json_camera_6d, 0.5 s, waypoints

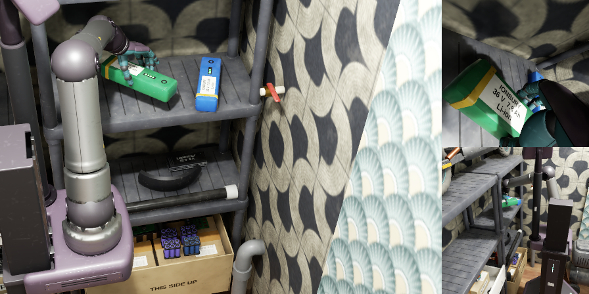R -248 -212 1924, 16 80 58, 44 -58 69, 60, tips 15 13 125, 22 88 126, 5 88 126, -12 88 122, -28 103 103. Camera 1706, 7 -73 -67
{"arm": {"position": [-0.248, -0.212, 1.924], "rotation": [-0.885, -0.145, 0.443, 0.439, -0.579, 0.686], "gripper": 0.060, "thumb": [0.015, 0.013, 0.125], "index": [0.022, 0.088, 0.126], "middle": [0.005, 0.088, 0.126], "ring": [-0.012, 0.088, 0.122], "little": [-0.028, 0.103, 0.103]}}

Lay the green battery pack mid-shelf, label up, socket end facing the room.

{"arm": {"position": [-0.222, -0.234, 1.982], "rotation": [-0.457, -0.413, 0.788, 0.888, -0.259, 0.380], "gripper": 0.045, "thumb": [0.014, 0.051, 0.114], "index": [0.020, 0.066, 0.124], "middle": [0.005, 0.075, 0.124], "ring": [-0.013, 0.082, 0.122], "little": [-0.028, 0.103, 0.103]}}
